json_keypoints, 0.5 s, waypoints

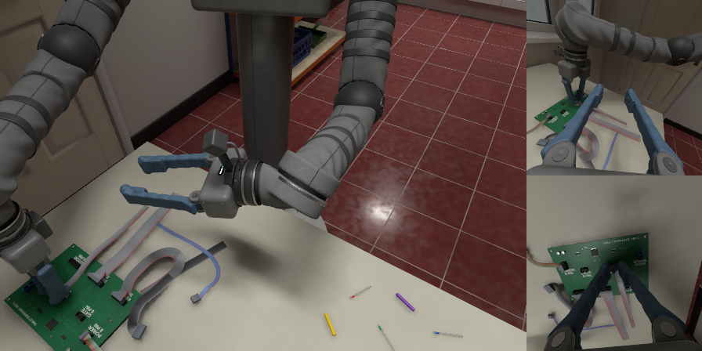R 691 -246 34, 1 -1 -100, -39 -92 1, 16. L 569 -95 200, -5 -98 -17, -100 4 6, 44. Camera 913 159 593, -69 -13 -71, -17 98 -1
{"right": {"points": [689.3, -244.7, 154.5, 697.9, -229.8, 34.4, 684.0, -262.5, 34.6]}, "left": {"points": [574.5, 22.7, 220.1, 537.0, -94.2, 201.5, 600.8, -96.6, 197.6]}}

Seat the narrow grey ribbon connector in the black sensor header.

{"right": {"points": [682.7, -240.5, 153.1, 692.1, -235.9, 33.1, 683.5, -254.4, 33.4]}, "left": {"points": [574.4, 22.6, 220.3, 537.0, -94.3, 201.5, 600.8, -96.6, 197.6]}}
